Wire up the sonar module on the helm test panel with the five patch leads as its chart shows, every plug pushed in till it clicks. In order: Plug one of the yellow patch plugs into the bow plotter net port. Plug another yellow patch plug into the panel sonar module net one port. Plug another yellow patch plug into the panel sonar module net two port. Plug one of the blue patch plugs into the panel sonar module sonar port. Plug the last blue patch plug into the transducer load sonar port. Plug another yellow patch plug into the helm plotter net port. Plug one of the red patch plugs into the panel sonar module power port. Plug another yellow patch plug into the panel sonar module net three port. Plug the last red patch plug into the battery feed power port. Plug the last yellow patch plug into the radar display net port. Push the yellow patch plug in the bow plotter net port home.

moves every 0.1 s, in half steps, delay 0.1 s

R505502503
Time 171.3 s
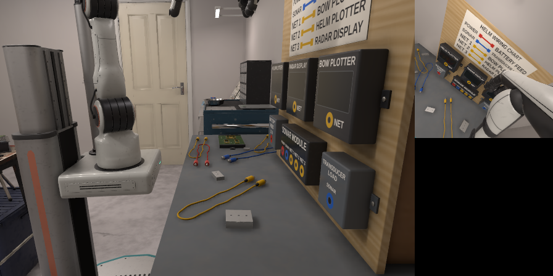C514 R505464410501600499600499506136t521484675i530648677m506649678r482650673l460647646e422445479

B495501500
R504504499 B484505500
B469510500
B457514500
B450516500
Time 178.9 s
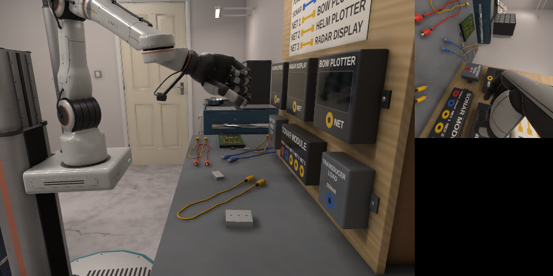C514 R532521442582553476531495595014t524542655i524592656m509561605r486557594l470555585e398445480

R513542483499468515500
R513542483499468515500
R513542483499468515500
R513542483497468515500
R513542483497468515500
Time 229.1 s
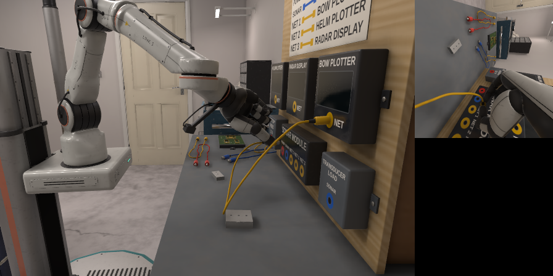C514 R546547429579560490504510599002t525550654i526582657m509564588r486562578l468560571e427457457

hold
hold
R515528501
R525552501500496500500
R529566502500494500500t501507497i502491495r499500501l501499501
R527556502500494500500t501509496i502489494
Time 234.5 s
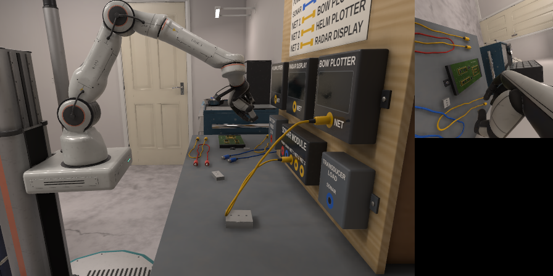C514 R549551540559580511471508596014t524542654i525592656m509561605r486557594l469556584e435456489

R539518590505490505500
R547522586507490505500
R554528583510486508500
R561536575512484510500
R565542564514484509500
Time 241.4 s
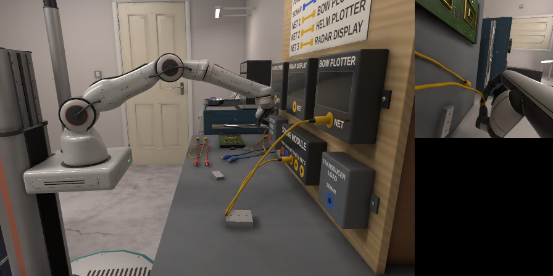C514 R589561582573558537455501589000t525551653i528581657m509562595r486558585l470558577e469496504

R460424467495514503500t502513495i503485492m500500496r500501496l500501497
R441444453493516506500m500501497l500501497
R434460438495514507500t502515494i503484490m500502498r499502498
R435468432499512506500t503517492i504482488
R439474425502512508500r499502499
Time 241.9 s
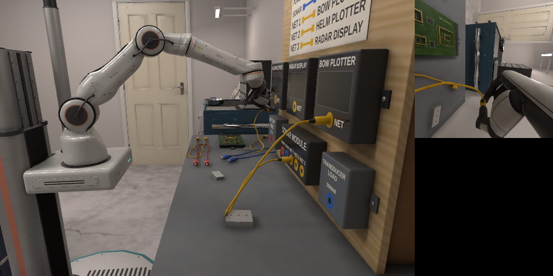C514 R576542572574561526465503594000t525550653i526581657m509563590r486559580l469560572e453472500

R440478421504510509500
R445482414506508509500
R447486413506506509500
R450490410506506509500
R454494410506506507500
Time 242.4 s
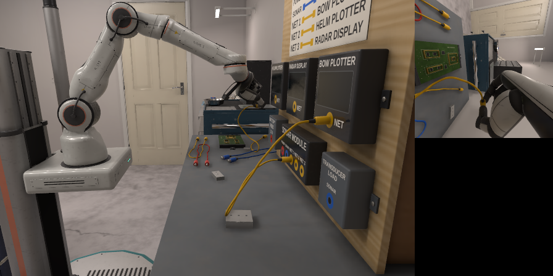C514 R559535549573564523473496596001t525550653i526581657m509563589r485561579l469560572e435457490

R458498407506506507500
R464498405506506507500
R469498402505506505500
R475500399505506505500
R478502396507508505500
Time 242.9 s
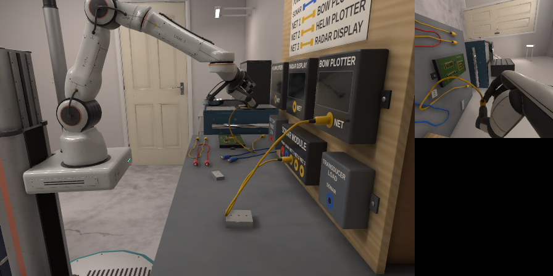C514 R548533523572566523479489597001t525550653i526581657m509563589r485561579l469560572e423451482

R484502395507508503500
R488502396505506503500
R492502395505506503500
R496502393504508501500
R496502393504508501500
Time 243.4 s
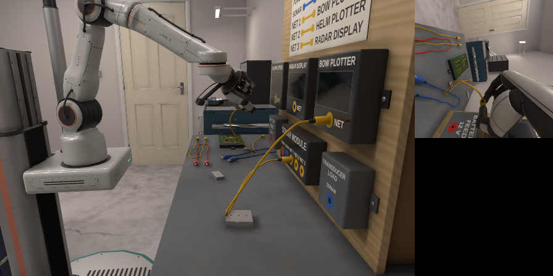C514 R542532495572565523485483597001t525550653i526581657m509564589r485561579l469560572e421451475

R496502395504508501500
R498504394506508499500
R498508392506508499500
R498510392506508501500t502516493i504481488
R498512392506510499500
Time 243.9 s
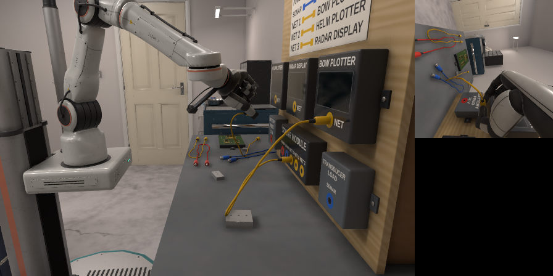C514 R540533467574563522491477597001t525550653i526581657m509564589r485561579l469560572e423453466

R496516393506510499500
R496520395506508499500
R496524395506508499500
R496528395506510499500
R495530397507510496500
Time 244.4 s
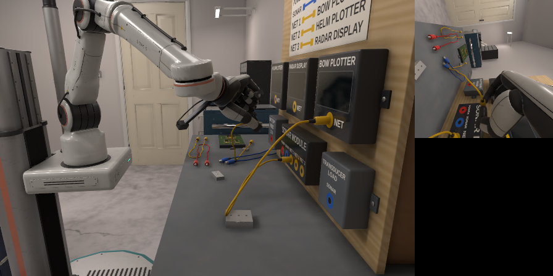C514 R539536438576561521498470596001t525550653i526581657m509564589r485561579l469560572e428460452

R504538401505510497500
R518544410505508497500t502514494i504483489m500501499
R531542434504506499500t502516493i504481488
R537534464502504500500
R534522489
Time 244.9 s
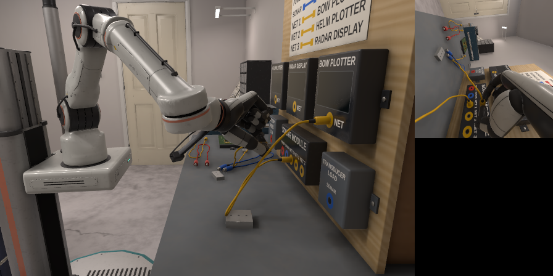C514 R541545413579558520503464593001t525550653i529581657m509564589r485561579l469560572e434473436

R522514499
hold
R504502501t503514495i502483489
R504502499t502510497i501487492m500500499r500501499
R504504499500502500500t501505499i499491494r500501498l500500499
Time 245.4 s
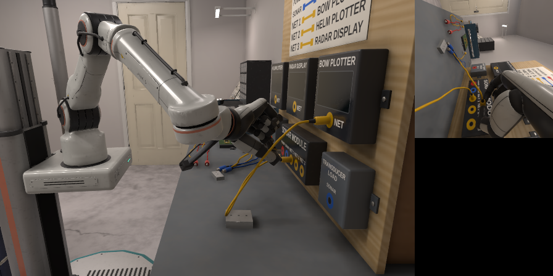C514 R546548412579558519504464593001t525550653i528581657m509564589r485561579l469560572e437476435

R504504501r500501499
Rl500500501
Ri502492495m500500501
hold
hold
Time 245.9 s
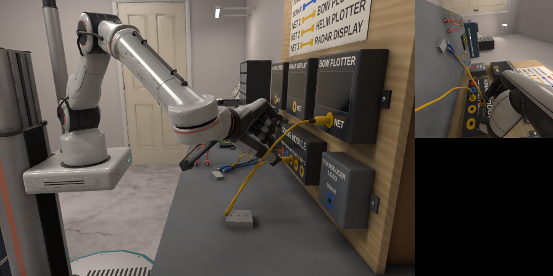C514 R546548412580558518505464593002t526549654i526581656m509564588r486562579l468560572e437476435

hold
hold
R500502502
hold
hold
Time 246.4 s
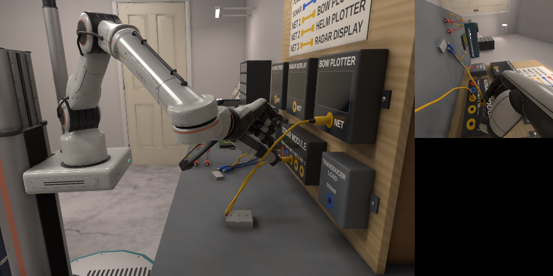C514 R546548412580558518505464593002t526549654i526581656m509564589r486562579l468560572e437476435

hold
R481496514495500503500
R466490532488502502500
R498490549483506497500t500509497i501490494
R537502558481510496500t500511496i502488493
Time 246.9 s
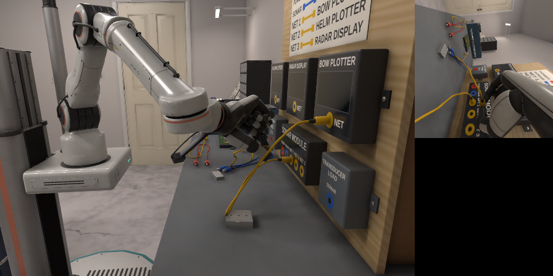C514 R541546416580559514506469595002t526549654i526581656m509564589r486562579l468560572e434470439

R527526551481520496500t501513495i503486492
R488544541479528498500t501514494i503484490
R456554532480532502500t501516493i503483489
R440560525480532504500t501517492i504482488
R435564514481530508500t501519492i504480488
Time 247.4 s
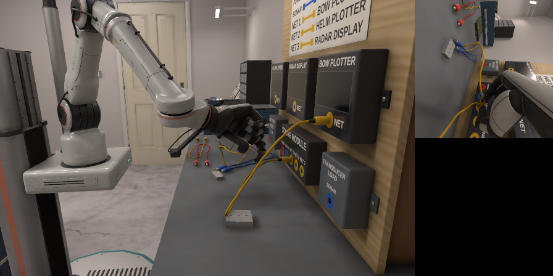C514 R540555426581557485528486595002t526550654i526581656m509564589r486562579l468560572e426458454

R441566502484528510500
R456572487488522509500
R471576478491516508500
R486566481
R496544493498504502500
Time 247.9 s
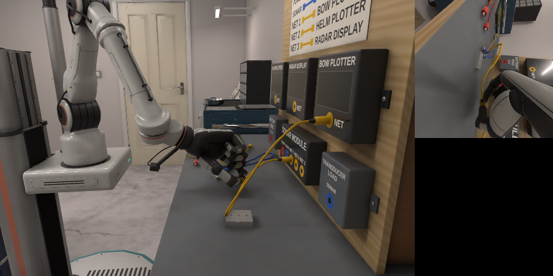C514 R527574422572558462547499588001t526551654i528581657m509564589r486562579l468560572e421454458

R502526498t501516493i501481488
R502514500i502480488
Rt501512495i499484490l501500500
hold
R502504500i502485491
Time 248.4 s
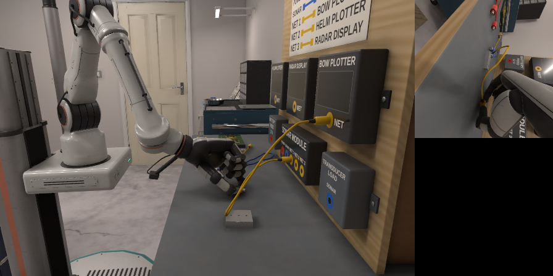C514 R526579421571558461548500588001t525551654i528581657m509564589r486562579l468560572e424456456

Rt501507498i499489493m500500499l500500499
Rl501500500
Ri500489494
Ri501490494m500500501
hold
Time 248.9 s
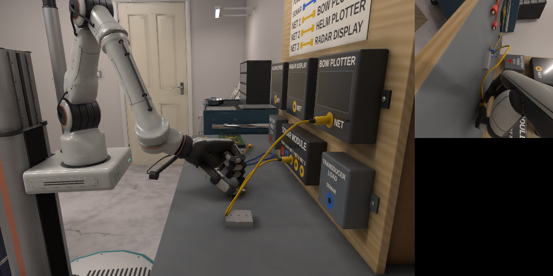C514 R526579421571558461548500588002t526550655i526581657m509564588r486562579l469560572e424457456

Rt501506498i502492496
R504504501t500502499i500497499m500500499
R504506501t500499500i500501500l500500501
R502506500t500499500l500500501
Rt500498500i500502500l501500500
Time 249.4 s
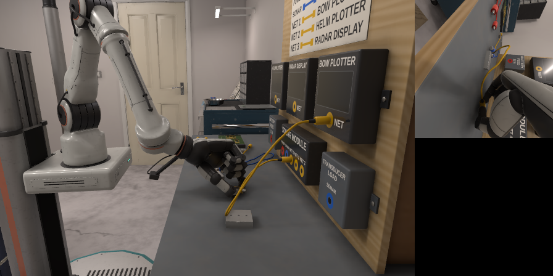C514 R526579421571558461548500588004t526548655i526582657m509564588r486562579l468560572e425457456

R498504502t500498500i500502500l501500500
R493506506t500494500i499507499m500499503r500499502l501499501
R491506506t499491500i499509499m500498509r500495505l501497506
R493508506t499491500m500497511r500499507l500498505
R497506503t499493500m500498511r500496507l501498508
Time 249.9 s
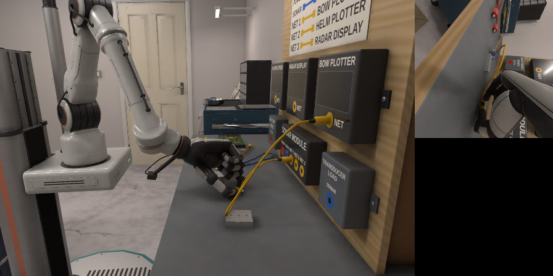C514 R524579422571558461548500588015t524541655i525591656m509562594r486558583l469558576e424456456

Rm500500508r500499508l500500504
R502504500m500501505r500499507l500500504
Rt501500500i500499500m500501503l500500502
R502504500t501502500r500500502
R500504498r500500501l501499501
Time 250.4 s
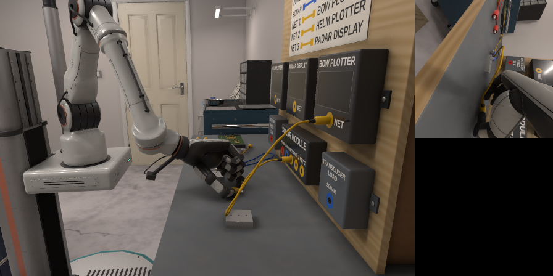C514 R524580423571558461548500588020t523536654i525592656m509562605r486557593l469557582e424456456

R495504497t501503500l501499501
R494504499t501503500l501499501
R494504501l501499501
hold
Rt502501500
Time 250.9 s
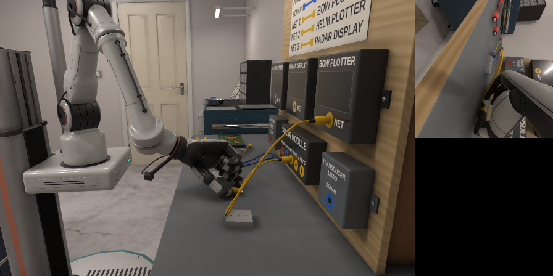C514 R522580422571558461548500588016t523540654i525592656m509562605r486557594l470555584e423456456

Rt501501500
Rt501503499i500497499m500500499r500500498l500500499
Rt501506498i501494498m500500495r500500496l500501497
Rt502512496i502489496r500500496l501501496
Rt502517494i503484493m500500495r500500496l501501496
Rt502516494i503485493m500500496r500500496l501501497
Rt502512496i502489496m500500496r500500496l501501497
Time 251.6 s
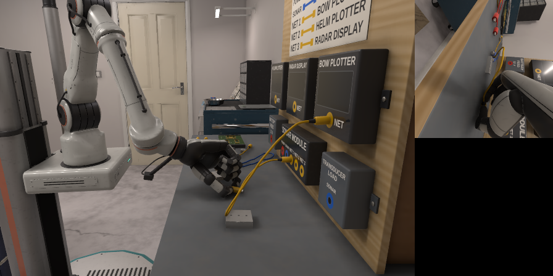C514 R522580423571558461548500588001t525550652i526583653m509562599r486557589l470556579e423456456

Rt501508498i501492498m500500496r500501496l500501497
R504498499t500504499i500495499m500500496r500501496l500501497
R506462499t501506497i501493497m500500496r500501496l500501497
R508422498502498500500i501494497m500500496r499501496l500501497
R512402498504494499500t501505498i501495498m500501497l500501497
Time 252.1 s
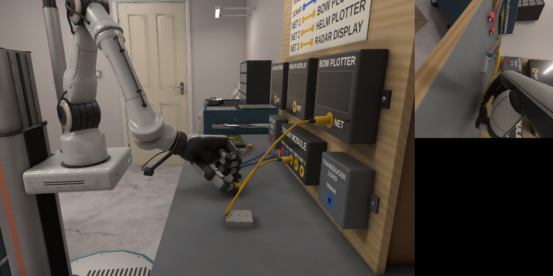C514 R523574422571558461548500588001t525550653i526582654m509562592r486558582l470558574e421454458

R521404493507488496500t500505498m500502498r499502498l500501498
R531414491515480495500t500507497i501493497
R538426488520474496500t501509496i502492496m500501499r500502499
R539438483522472497500t501511495i502490495
R537450484524472497500t502512494i502488494
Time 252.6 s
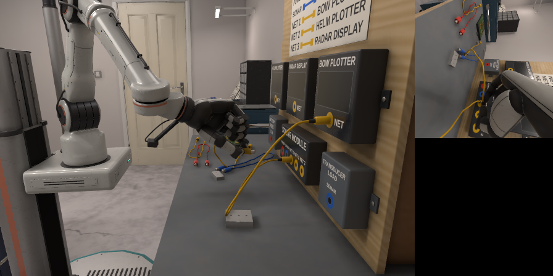C514 R529549422578559480533488594002t525550653i527582655m509564589r486560580l469560572e415452461

R534462478524472497500t502514493i502486493
R537474470524472497500
R540504455522474497500t502518492i503483492
R542532446520478496500
R543540460513486495500
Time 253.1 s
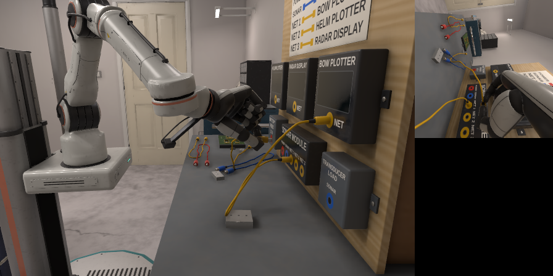C514 R538542416579560512509468594001t525550653i526582655m509564589r486561579l469559572e428463444

R541534481
R530522496
R516512501
R508506500
Rt501513494i502488494m500500499r499501499
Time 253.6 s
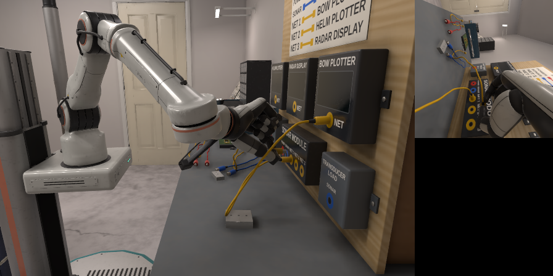C514 R546548412580558518504464593001t525550654i526582656m509564589r486561579l469559572e437476435

Rt501509496i501492496m500501498r499502498l500501499
Rt501508497m500500499r500501499
Ri501492497
Rm500499501l501499501
hold
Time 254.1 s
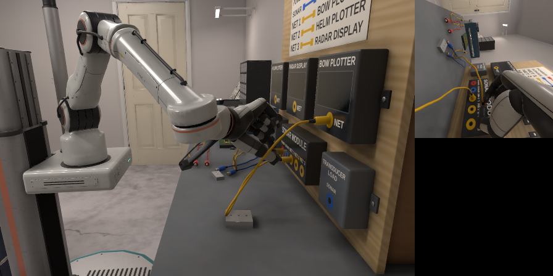C514 R546548412580558518505464593002t525550654i526582656m509564588r486562578l468560571e437476435

hold
R510518508500496500500
R518532517500494500500
R523540520502494500500t501509496i501492496m500500501
R520536518502494498500t501508496i501493496
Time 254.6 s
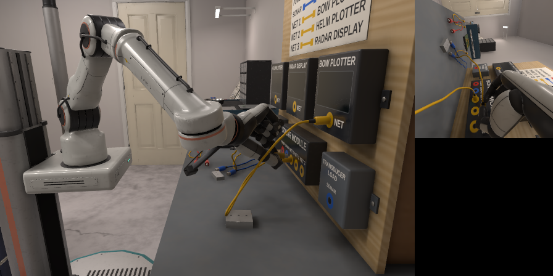C514 R548552415579558520502464593001t524550654i526582656m509564588r486562579l469560572e439478434

R520536518500494498500
R520534518500494498500
R523522512
R523510503
R522502499t501509496i501492496
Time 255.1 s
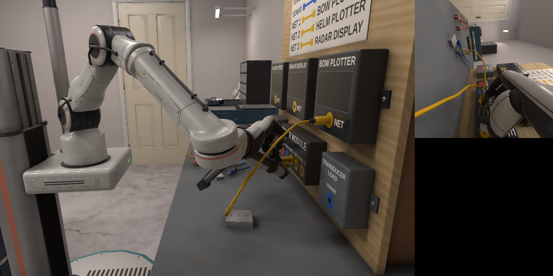C514 R553559419579556524497464593002t524550654i526582656m509564589r486562579l469560572e444484433

R518502500t501508497i501493497
R516502501
R516502501t501511496i502491496
Rt501513495i502489495
Rt501515494i502488494
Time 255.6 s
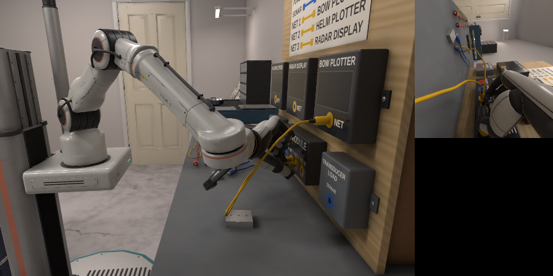C514 R556559418579556524497464593002t525550654i526581655m509564589r486562579l469560572e446487433

Rt501516493i502486493
Rt502518491i503484491
Rt502519491i504483491
R513504501
R516504501
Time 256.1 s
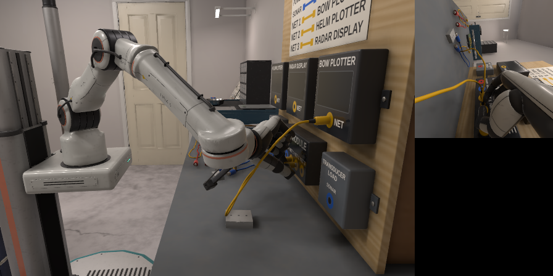C514 R556559418579556524497464593001t526550654i530581655m509564589r486562579l469560572e446487433

R519504502
R521502504
R524502505
R526504505
R523504503
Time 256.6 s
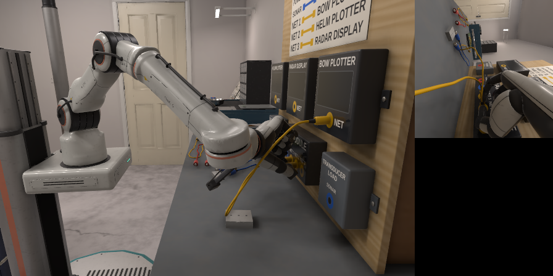C514 R558559418579556524497464593001t526550653i533580655m509564589r486562579l469560572e447488432

R521504504
R521504504i495485492
hold
hold
hold
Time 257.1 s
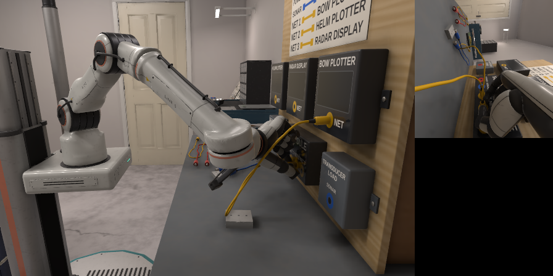C514 R559559418579556524497464593001t526550653i526582655m509564589r486562579l469560572e448489432

hold
R509504502t501514494i503487493
R505504503t500505498i501495498
R502504502t500499500i500501500
Rt500499500
R502502500t500498500i499502500
R494494499t500497500i499502500
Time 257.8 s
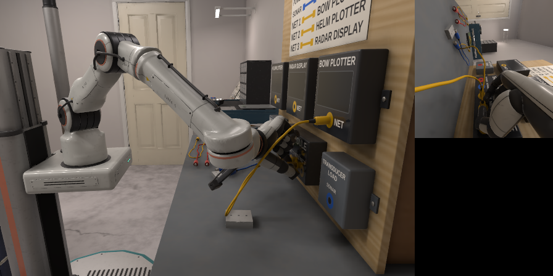C514 R559559418579556524497464593003t526549653i526583656m509564589r486562579l469560572e448488432

R462466496500504500500t500494500i499507500m500499503r500499502l500499502
R436438495500510498500t499494501i499507501m500499508
R439434509500522498500m500498510r500497508l501497507
R457448529502532500500t499498501m499499510r500498505l501498504
R474466540503538497500i500501500m499500508r500498509l501498508
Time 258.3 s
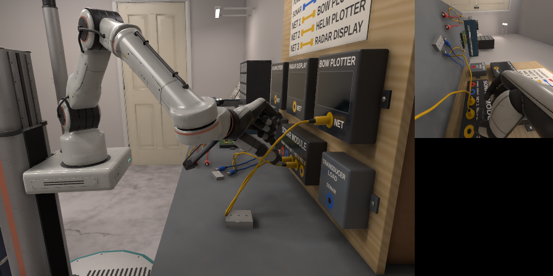C514 R547547418583555514509463593013t525542654i524591656m509562598r486559585l469557577e437473438

R484480540507542494500m500500503r500499507
R489494537509544494500m500500503r500499506l501499506
R493500534509544496500
R495506536509542496500r500500502
R496508538507542496500r500500501
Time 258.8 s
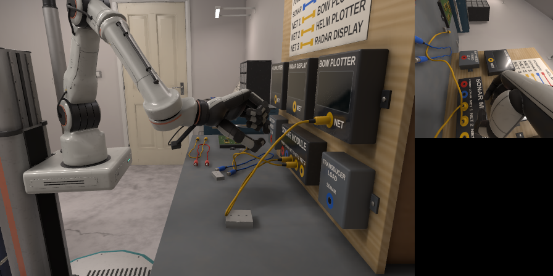C514 R542542426584551484542455579014t525541654i525592657m509561605r486557593l470555584e423456456

R496512538508544498500
R496512538508544500500
R495514536508544500500
R495514534506542501500
R494514532507538503500
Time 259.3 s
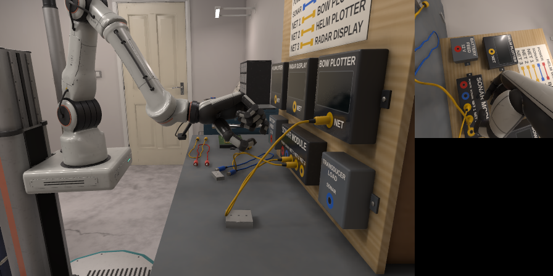C514 R539545435572554456569449551014t525541654i525592657m509561605r486557594l470555585e415449471

R494510530509536502500
R494508528509536502500
R493508526507534505500
R493506526507532505500
R492506528509532506500
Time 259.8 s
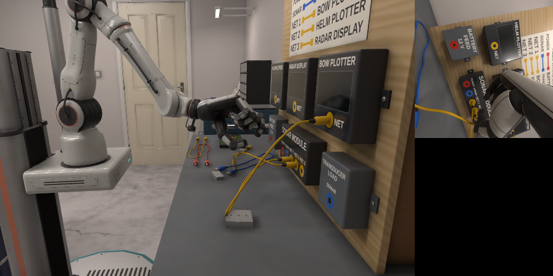C514 R535548441552561440583449521014t525541654i525592657m509561605r486557594l470555585e411447480

R491504526509532506500
R491502526510534508500
R489500527512534510500
R489500527512534510500
R487502527513534512500
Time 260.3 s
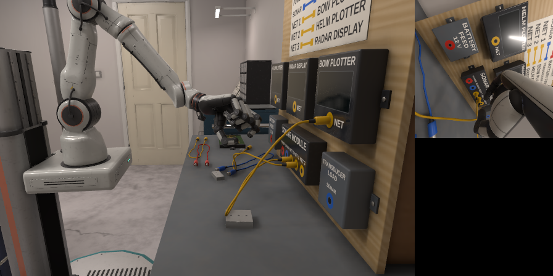C514 R528550449528571435588455489014t525541654i525592657m509561605r486557594l470555585e410447485

R485506528514536516500
R485508528516536517500
R486514530516538519500
R486520530517538521500
R486526530517540521500
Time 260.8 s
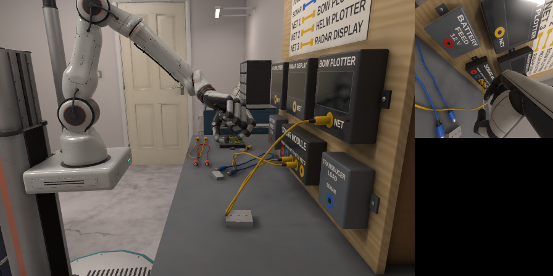C514 R520553457496582443584472454014t525541654i525592657m509561605r486557594l470555585e415448488

R483532528517540521500
R484542530517538523500
R485548528515536523500
R492548518510526516500
R496542511506516511500
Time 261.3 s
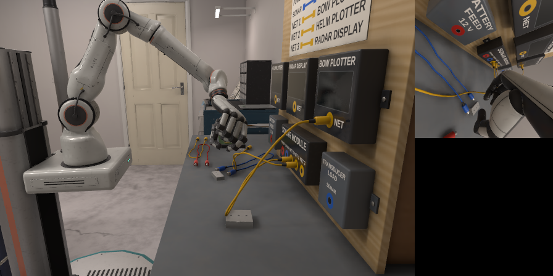C514 R513564466464585462567496426014t525541654i525592657m509561605r486557594l470555585e429454492

R499526504503510505500
R502512502
R504506499
hold
R504504499502500502500
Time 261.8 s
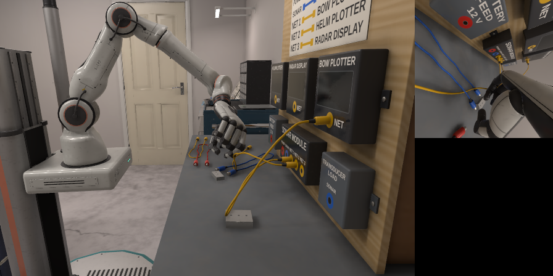C514 R511569468459585466563499422014t525541654i525592657m509561605r486557594l470555585e435457494

hold
R504502499500500500500
hold
hold
R506510499492502512500
R508520498483502524500
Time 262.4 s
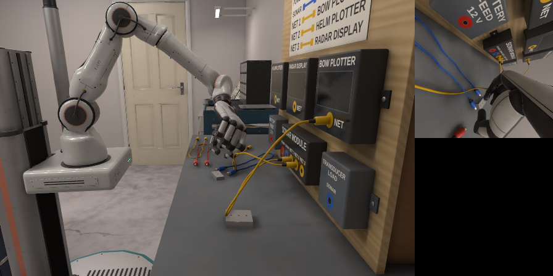C514 R511569468459585467563500422014t525541654i525592657m509561605r486557594l470555585e435457493

R510526500480502529500
R508524498480502529500
R505524497479502527500
R506526499479502525500
R506530499487502517500
